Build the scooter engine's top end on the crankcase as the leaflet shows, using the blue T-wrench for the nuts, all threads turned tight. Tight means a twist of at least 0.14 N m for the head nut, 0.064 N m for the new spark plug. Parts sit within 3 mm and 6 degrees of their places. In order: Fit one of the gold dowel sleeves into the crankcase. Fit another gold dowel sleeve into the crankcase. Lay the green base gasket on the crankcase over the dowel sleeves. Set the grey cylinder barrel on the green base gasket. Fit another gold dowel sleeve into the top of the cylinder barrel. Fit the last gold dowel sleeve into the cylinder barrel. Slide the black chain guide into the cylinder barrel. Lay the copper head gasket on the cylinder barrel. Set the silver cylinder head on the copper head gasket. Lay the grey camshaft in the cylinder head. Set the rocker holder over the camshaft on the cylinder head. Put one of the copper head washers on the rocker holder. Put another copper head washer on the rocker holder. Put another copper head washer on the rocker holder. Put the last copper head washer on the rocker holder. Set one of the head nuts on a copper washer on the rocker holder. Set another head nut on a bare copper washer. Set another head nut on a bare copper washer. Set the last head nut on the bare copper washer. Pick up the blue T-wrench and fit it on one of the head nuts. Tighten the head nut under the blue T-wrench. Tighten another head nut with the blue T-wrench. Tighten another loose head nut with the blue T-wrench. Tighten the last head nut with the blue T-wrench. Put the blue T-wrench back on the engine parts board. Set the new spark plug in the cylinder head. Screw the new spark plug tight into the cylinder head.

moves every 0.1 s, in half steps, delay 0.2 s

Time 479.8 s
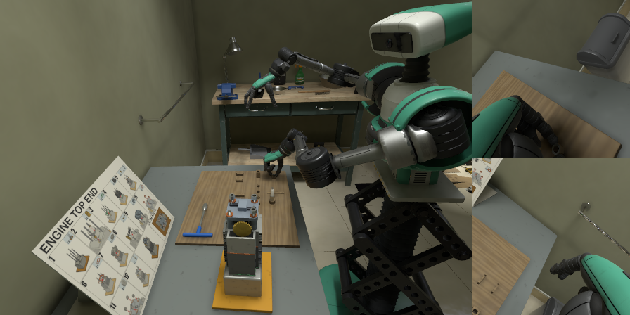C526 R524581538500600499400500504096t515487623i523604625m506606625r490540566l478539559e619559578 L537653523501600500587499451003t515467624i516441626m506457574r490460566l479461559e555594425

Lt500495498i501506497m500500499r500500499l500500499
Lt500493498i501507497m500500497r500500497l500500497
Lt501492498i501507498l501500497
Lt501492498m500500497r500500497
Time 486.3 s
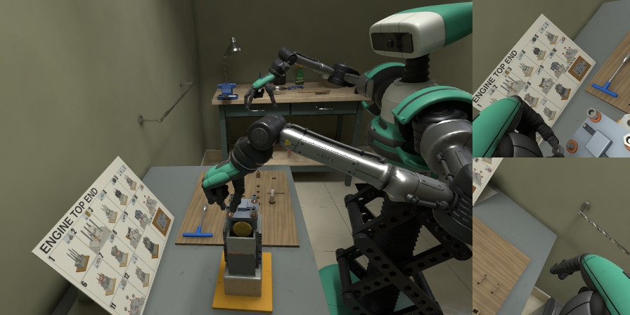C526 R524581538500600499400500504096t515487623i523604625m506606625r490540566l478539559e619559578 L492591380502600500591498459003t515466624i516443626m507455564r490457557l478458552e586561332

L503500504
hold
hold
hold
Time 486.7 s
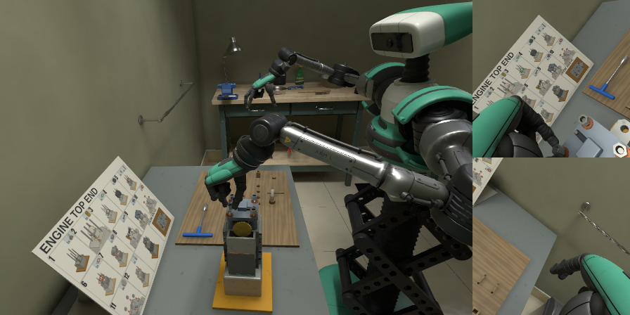C526 R524581538500600499400500504096t515487623i523604625m506606625r490540566l478539559e619559578 L493592383502600499591498460003t515466624i516443626m507455564r490457557l478458552e585561332

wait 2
L500498500500500498500
L500500500
L498502500
L498504498
L498506498t502492498
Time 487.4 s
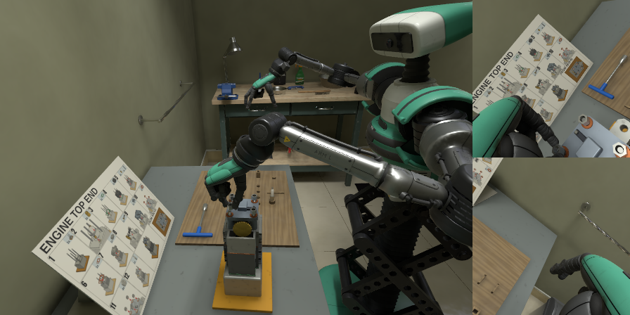C526 R524581538500600499400500504096t515487623i523604625m506606625r490540566l478539559e619559578 L493592383503600499591497460003t515466624i516443626m507455564r490457557l478458552e585561332

L498506498
L498504498
hold
L500504500
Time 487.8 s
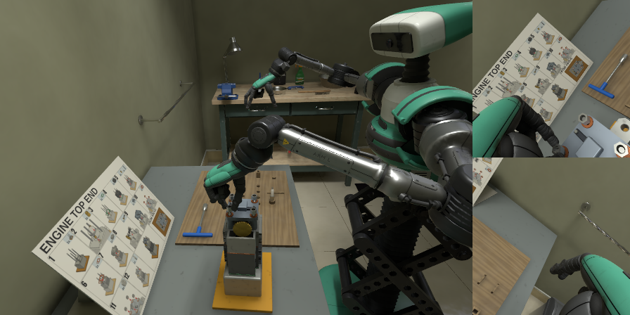C526 R524581538500600499400500504096t515487623i523604625m506606625r490540566l478539559e619559578 L492593383503600499591497460002t516466624i516442626m507455564r490457557l478458552e585561332

L502506502
hold
Lt501494498i501505498
L500502502t500498500i500502500
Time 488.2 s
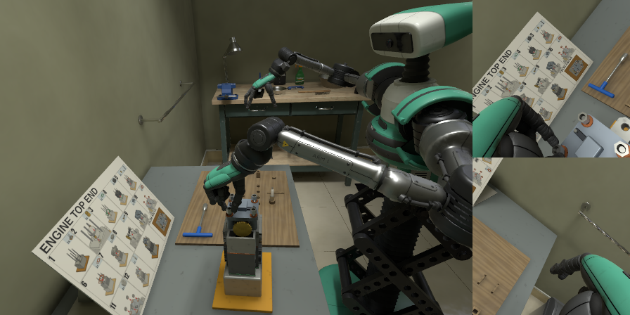C526 R524581538500600499400500504096t515487623i523604625m506606625r490540566l478539559e619559578 L492594383503600499591497460002t515466624i516442626m507455564r490457557l478458552e585561332

Lt500501500i500499500
Lt501501500i500499500
L500500500t501502500i500498500
Lt501502500i500498500
Lt500505500i499494500m500500502r500501501l500501501
Li499494500m500501505r500502504l500502503
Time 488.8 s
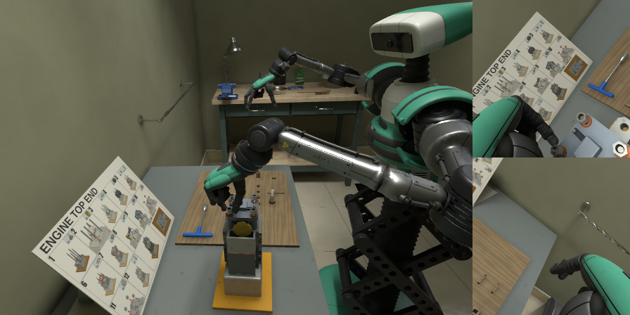C526 R524581538500600499400500504096t515487623i523604625m506606625r490540566l478539559e619559578 L492594383503600499591497460006t516469625i516440626m507455564r490457557l478458552e585561332

Lm500500504r500500504l500501502
Lm500501506r500500504l501502503
Lm500501505r500500503l501502503
hold
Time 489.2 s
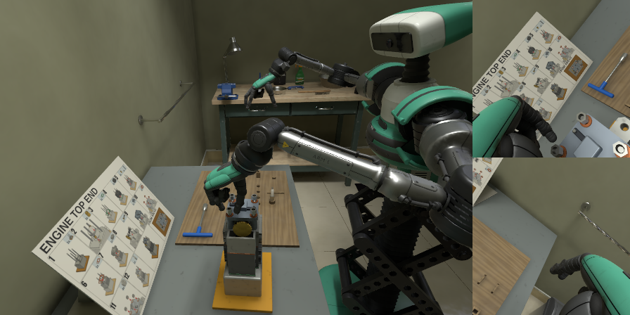C526 R524581538500600499400500504096t515487623i523604625m506606625r490540566l478539559e619559578 L492594383503600499591497460013t516473625i515434626m507456569r490458561l478460554e585561332

Lm499500502r500500502l500500502
Lr500500502
hold
Lr500501501l501500501
hold
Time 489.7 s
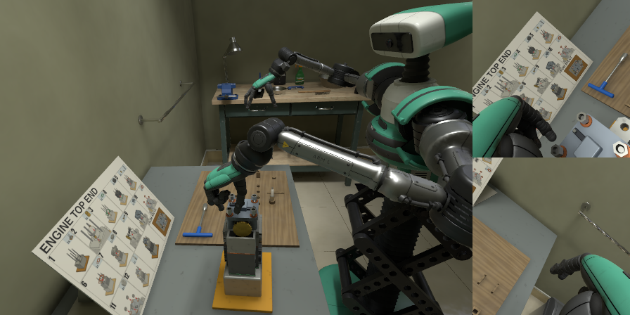C526 R524581538500600499400500504096t515487623i523604625m506606625r490540566l478539559e619559578 L492594383503600499591497460013t515473625i515434626m506457574r490459565l479462559e585561332

Lr500501501l500499501
Ri499501499m500493500
Ri496501499m499467495
Ri494502499m499445473
Ri494503498m500451457
Ri498503499m499475462
Ri498502499m501493478
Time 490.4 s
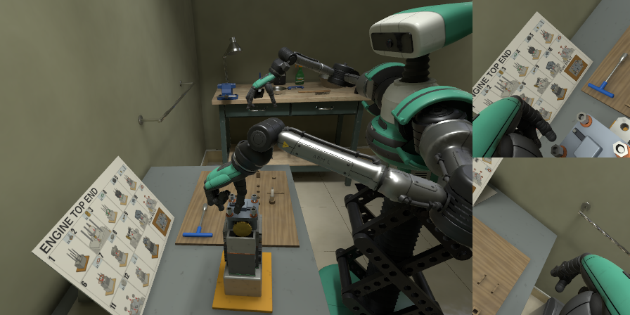C526 R524581538500600499400500504078t515487623i519603625m506558608r490540566l478539559e619559578 L492594383503600499591497460013t515473625i515434626m506457574r490460566l478461559e585561332

Ri498501500m501498493
Rm501499495
R500502498t500503501i499499500 L500496500
R493514493500502500500 L500482500
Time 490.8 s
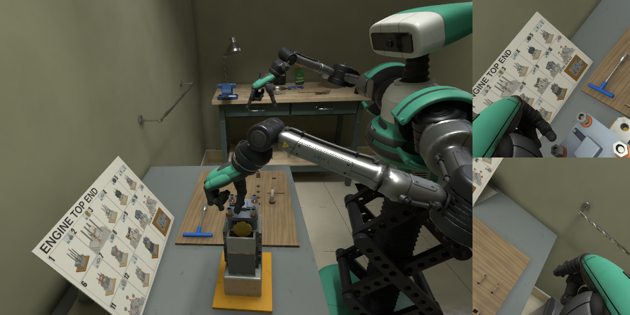C526 R524581538500600499400500504072t515487623i516605624m506544577r490540566l478539559e619559578 L492594383503600499591497460013t515473625i515434626m506457574r490460566l478461559e585561332

R483532485i500493502 L500468502
R471554475500504500500t500505501i500494501 L503462516502500502500
R463570468502508500500t500507501i500493501 L505462536e485492505
R458580463502508500500i500495500 L508470562
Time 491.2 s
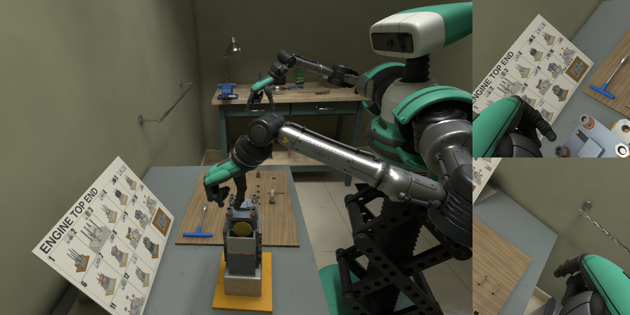C526 R521586536500600499400500505066t515490624i515600625m506543574r490540566l478539559e615561577 L492590383502600499591497460013t515473625i515434626m506457574r490460566l478461559e584561333

R456584462500508500500t500506500i500493500 L511478581
R456586460500508502500t500508499i500496500 L513486591500498502500
R456586460502508502500t500510493i500494495 L513486591
R456584460502508502500t500511487i500490487e451528469 L512488587
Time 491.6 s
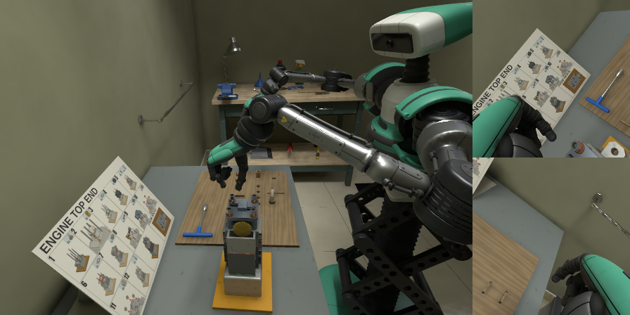C526 R513604527501600500401501511053t515499625i515592626m506543574r490540566l478539559e605568573 L494584397502600500592498460013t515473625i515434626m506457574r490460566l478461559e577561336

R456584460500508502500t501510493i500492496e453528466 L511488579500498502500
R456584460500508502500t500514499i501486497m500500498r500500498l501500498e452534460 L510492563
R458586461500508500500t500501497i500499494m500501500r499500500l501500500e453536456 L506494544
R458582461500508502500t501504490i501496489m500500501r500500501l500500501 L502496522
